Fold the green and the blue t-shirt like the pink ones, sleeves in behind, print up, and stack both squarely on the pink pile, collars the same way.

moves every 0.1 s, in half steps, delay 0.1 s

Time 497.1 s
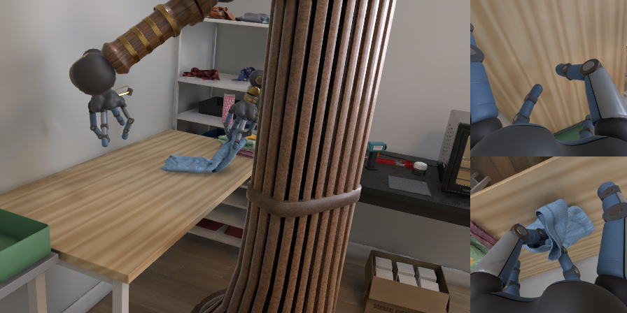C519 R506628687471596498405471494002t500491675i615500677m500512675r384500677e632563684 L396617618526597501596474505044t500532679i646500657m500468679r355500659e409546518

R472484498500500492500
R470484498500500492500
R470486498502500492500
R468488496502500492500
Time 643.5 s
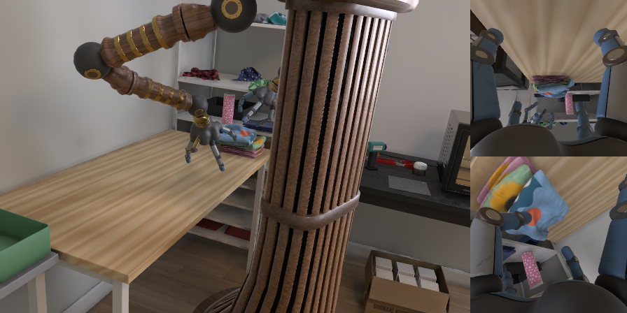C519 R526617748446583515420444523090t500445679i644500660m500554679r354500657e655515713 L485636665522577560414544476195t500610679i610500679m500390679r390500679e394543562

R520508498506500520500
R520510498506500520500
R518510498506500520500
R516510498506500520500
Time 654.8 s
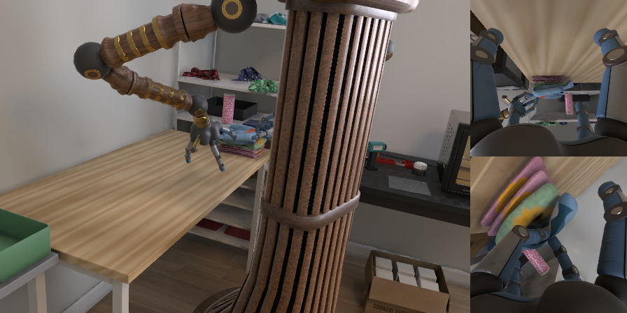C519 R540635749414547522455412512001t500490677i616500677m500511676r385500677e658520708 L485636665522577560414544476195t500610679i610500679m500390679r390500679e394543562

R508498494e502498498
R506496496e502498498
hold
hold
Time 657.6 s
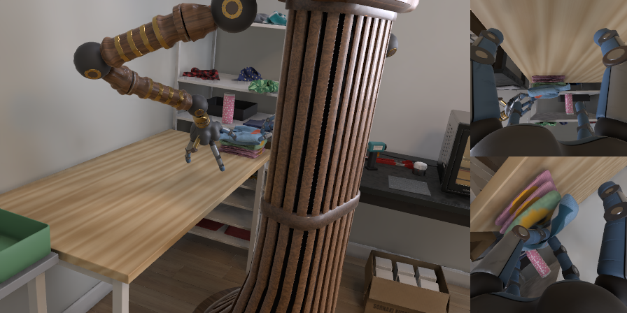C519 R547636747418554518447416511001t500490677i616500677m500511676r385500677e661514706 L485636665522577560414544476195t500610679i610500679m500390679r390500679e394543562

R504498494e500494502
R502498496
hold
hold
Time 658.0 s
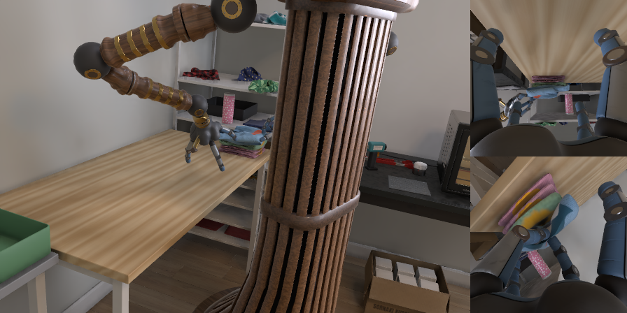C519 R548636746419556517446417512001t500490677i616500677m500511676r385500677e661513707 L484636665522577560414544476195t500610679i610500679m500390679r390500679e394543562

hold
hold
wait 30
R498496498500500498500t500518488m500473481r499500499
R496494498t500512492i509500496m500481488r490500495
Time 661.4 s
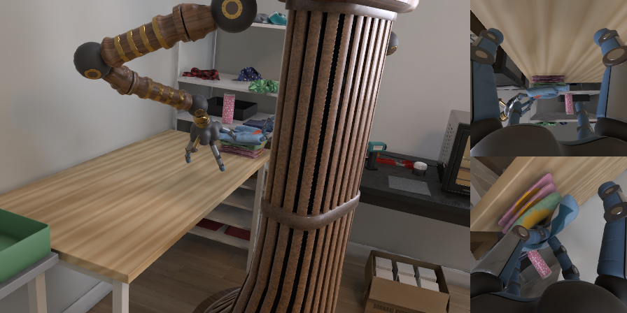C519 R548636747419556517446417512001t500490677i616500677m500511676r385500677e661513707 L485636665522577560414544476195t500610679i610500679m500390679r390500679e394543562

R496494498500500498500t500500498i517500491m500496497r480500488
R498494498500500498500t500493502i527500483m500506502r472500482
R496494498500500498500t500489502i522500485m500511503
R496496498500500496500r486500490
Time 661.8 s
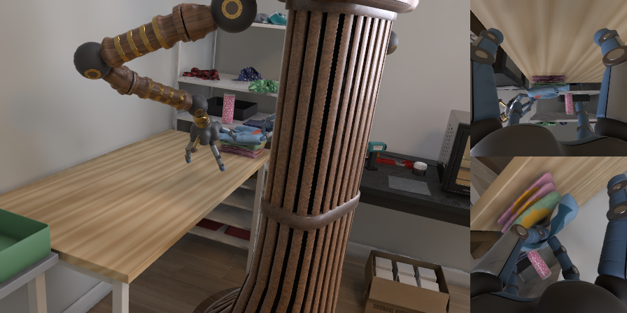C519 R547635747419557517444418512002t500489677i627500672m500510676r372500671e661512707 L485636665522577560414544476195t500610679i610500679m500390679r390500679e394543562

R496496500500500496500t500492501i506500495m500510502
R496496500500500496500t500498500m500503500
R496494498500500494500t500496500m500505500
R496494498498500494500t500498500m500502500
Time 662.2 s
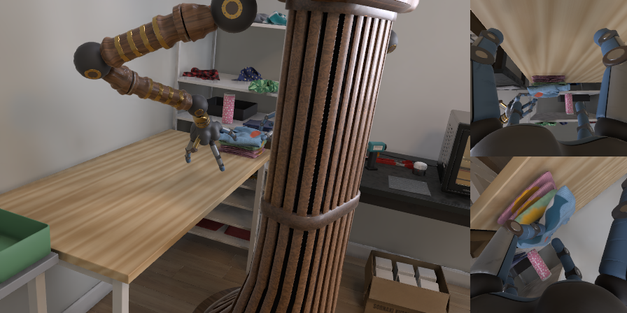C519 R546634747421559516442419512026t500477679i645500659m500522679r355500658e660511708 L485636665522577560414544476195t500610679i610500679m500390679r390500679e394543562

R494496498498500496500t500495500m500505500
R494498498500500496500t500498500m500502500r498500498
R498498498500500494500t500495500m500505500
R500498496498500492500t500498500m500503500
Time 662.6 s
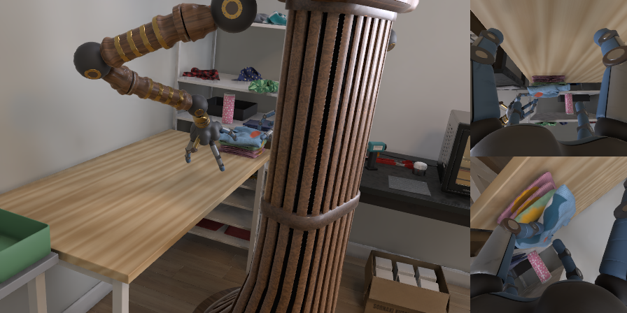C519 R545634747423562516439422513032t500474679i646500658m500525679r355500659e659509709 L484636665522577560414544476195t500610679i610500679m500390679r390500679e394543562

R502498494498500492500t500495500m500505500
R504498492498500492500t500498500m500503500
R506498492498500492500t500496500m500504500
R506498492498500490500t500498500
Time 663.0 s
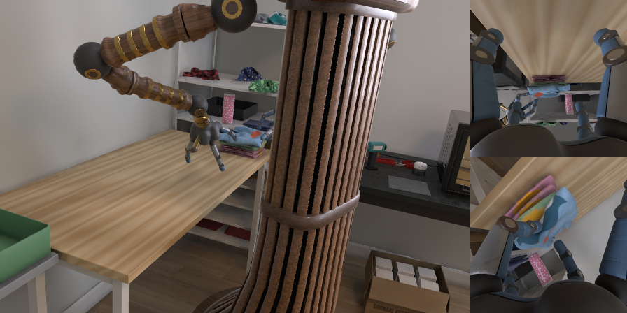C519 R546634746427567515434426514042t500469679i646500658m500530679r356500659e659507710 L485636665522577560414544476195t500610679i610500679m500390679r390500679e394543562

R504498492498500490500t500496500m500504500
R502498492498500490500t500498500
R502496494498500490500t500497500m500503500
R500492494498500490500t500498500m500503500
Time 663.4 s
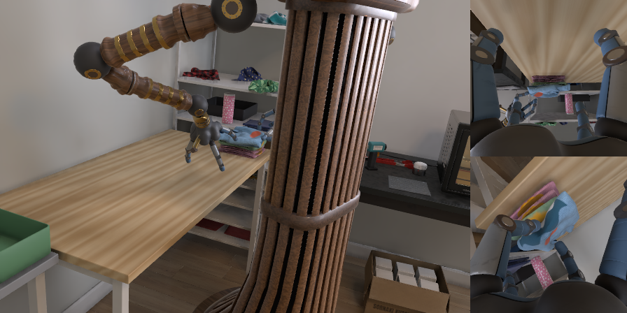C519 R547635745433573514429431515049t500466679i646500658m500534679r356500659e658504712 L485636665522577560414544476195t500610679i610500679m500390679r390500679e394543562

R500488492498500488500t500497500
R500486490498500488500m500503500
R498484490498500488500t500498500
R496484490498498488500t500498500m500503500
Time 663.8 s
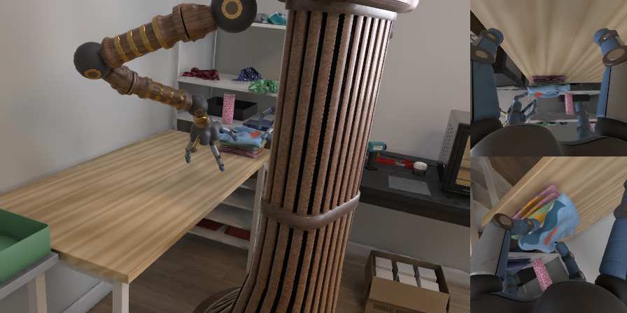C519 R547633744439578513423438516054t500463679i646500658m500537679r356500659e656499714 L484636665522577560414544476195t500610679i610500679m500390679r390500679e394543562

R494482492498498488500t500498500
R494482494498500490500t500497500m500503500
R492482494498500490500
R490480492498500488500t500497500m500502500
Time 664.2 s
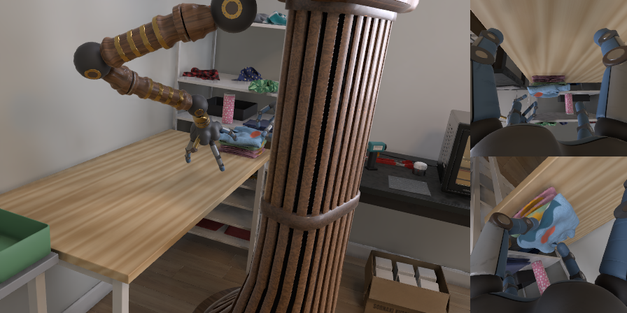C519 R547630743446583511418445517060t500461679i646500658m500540679r356500659e653494717 L484636665522577560414544476195t500610679i610500679m500390679r390500679e394543562

R488480494498500488500m500502500
R484478494496500488500t500497500m500503500
R484478496496500488500
R482476498498500488500t500498500m500503500
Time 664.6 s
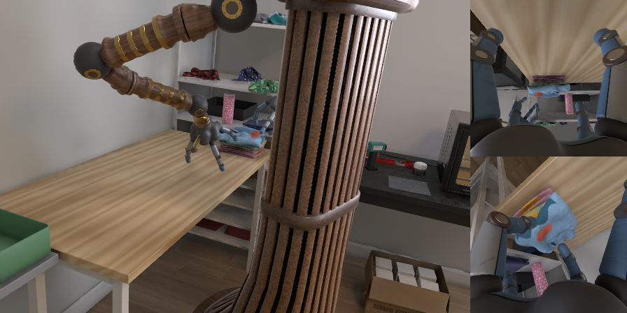C519 R544626742454588510414453518065t500458679i646500658m500542679r356500659e647487721 L485636665522577560414544476195t500610679i610500679m500390679r390500679e394543562

R480474496498500490500t500498500
R480474496498500490500t500497500m500503500
R478474498498500488500t500497500m500503500e458472523
R478474498498500488500e468486518
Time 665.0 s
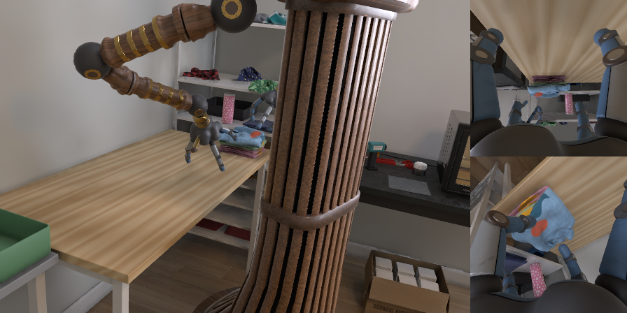C519 R540621742461592508410460519071t500455679i646500658m500545679r356500659e638480726 L485636665522577560414544476195t500610679i610500679m500390679r390500679e394543562

R482482498498506492500t500494500m500506500e486502510
R488490498496514496500e498516504
R490492500496518498500e504518502
R490492500498520500500e502520502
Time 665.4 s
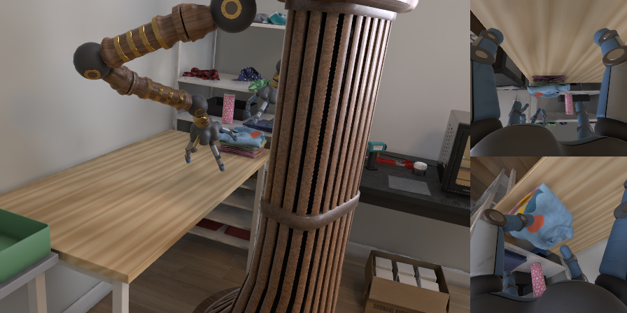C519 R537617742468594508409467525082t500449679i646500658m500550679r356500659e635479728 L484636665522577560414544476195t500610679i610500679m500390679r390500679e394543562

R486492500498522500500
R486492500498524498500
R486492502496524498500
R486494502496526498500
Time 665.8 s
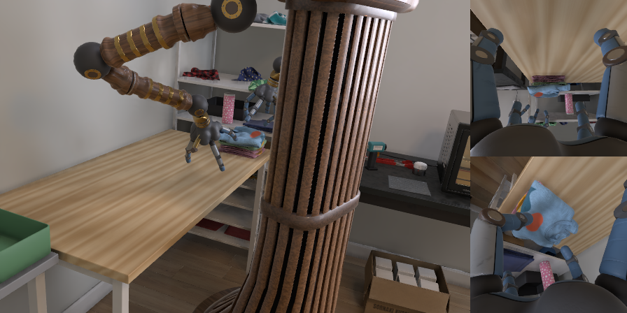C519 R534616743470595510413468538085t500448679i646500658m500552679r356500659e636484729 L485636665522577560414544476195t500610679i610500679m500390679r390500679e394543562

R486492502496528498500
R484492502498528498500
R484492502498528498500
R484494502496528498500e478516514
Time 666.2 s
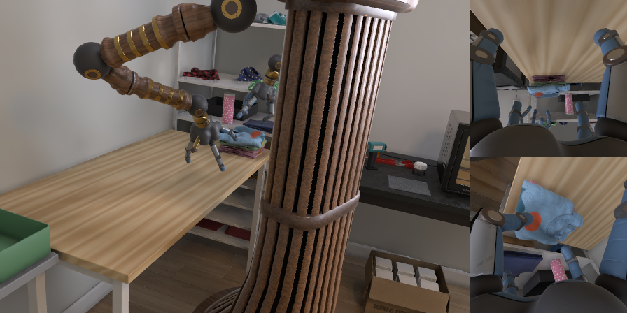C519 R531615744475596514424472559085t500448679i646500658m500552679r356500659e635489730 L484636665522577560414544476195t500610679i610500679m500390679r390500679e394543562

R486494502496528498500
R486494504496530498500
R486494504496530498500
R486496504496530496500
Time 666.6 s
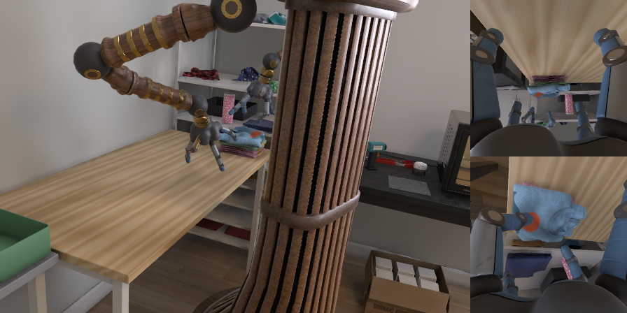C519 R528614745479597515439475575085t500448679i646500658m500552679r356500659e632493732 L484636665522577560414544476195t500610679i610500679m500390679r390500679e394543562

R486498506496532496500
R488500506496532498500e476518514
R488500506496530498500e476512514
R490500506496530498500 Le498492508
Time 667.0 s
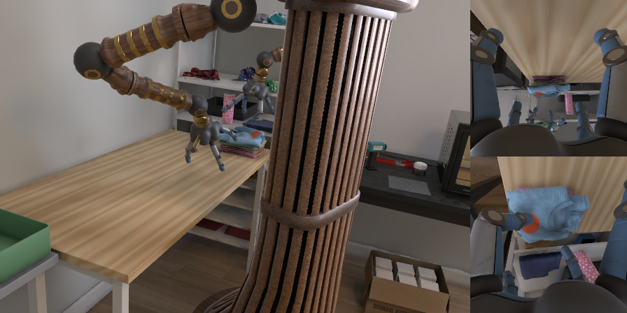C519 R525614747486598516459479589085t500448679i646500658m500552679r356500659e628497734 L485636665522577560414544476195t500610679i610500679m500390679r390500679e394543562

R492502508496530498500
R492502510496530498500
R492504506496530496500
R492504508496528496500
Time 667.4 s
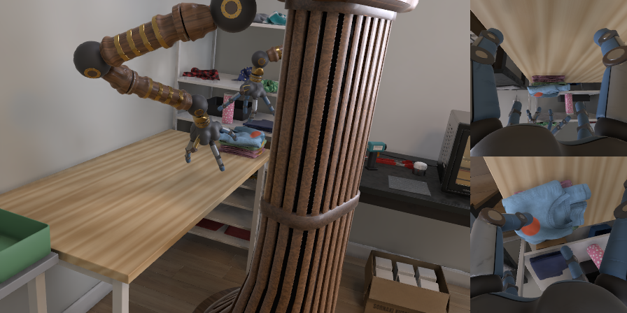C519 R523615750491598515481483597085t500448679i646500658m500552679r356500659e624501736 L485636665522577560414544476195t500610679i610500679m500390679r390500679e394542562

R494506508496528498500
R494506510496528498500
R496506508496526498500e478516508
R496508508498526498500e480512508
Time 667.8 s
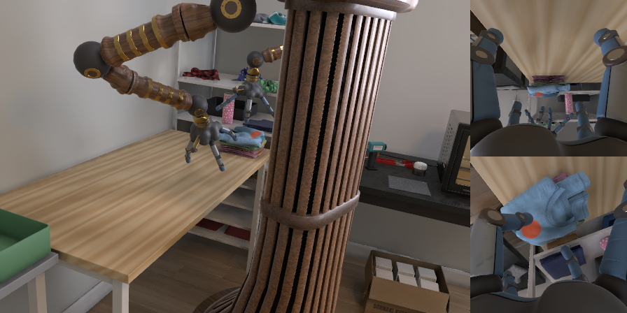C519 R522616752496599513503487599085t500448679i646500658m500552679r356500659e620505737 L484636665522577560414544476195t500610679i610500679m500390679r390500679e394542562

R496506508498524498500e482516506
R496506508496524498500e482514506
R498506506496522498500
R498506506498520498500
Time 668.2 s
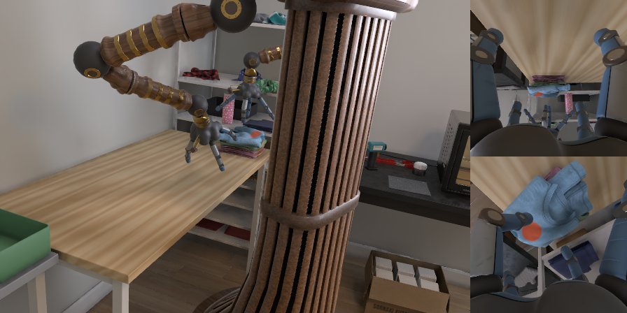C519 R521618754500599510522490597085t500448679i646500658m500552679r356500659e617508739 L484636665522577560414544476195t500610679i610500679m500390679r390500679e394542562

R498504506498518498500
R498504506498516498500
R498500502500510500500
hold
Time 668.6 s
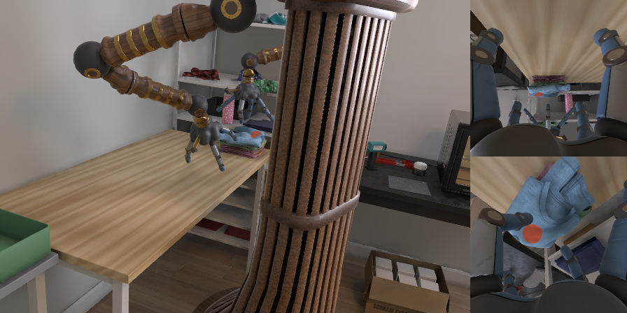C519 R521620756503600508536492593085t500448679i646500658m500552679r356500659e615510739 L485636665522577560414544476195t500610679i610500679m500390679r390500679e394542562

hold
hold
R500506496
R502516496502500498500
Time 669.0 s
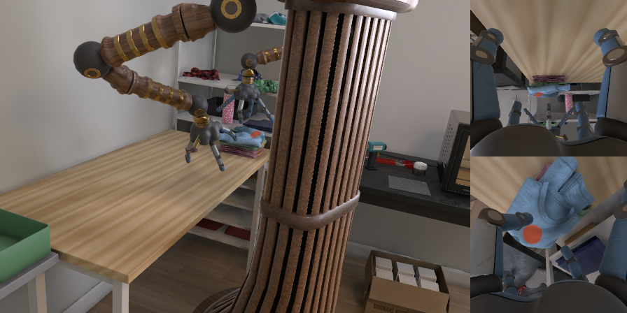C519 R521620756503600508537491593085t500448679i646500658m500552679r356500659e615511739 L485636665522577560414544476195t500610679i610500679m500390679r390500679e394542562

R502520496504500498500
R502522494
R502524494504500500500e488514502
R502526494504500498500e490514502
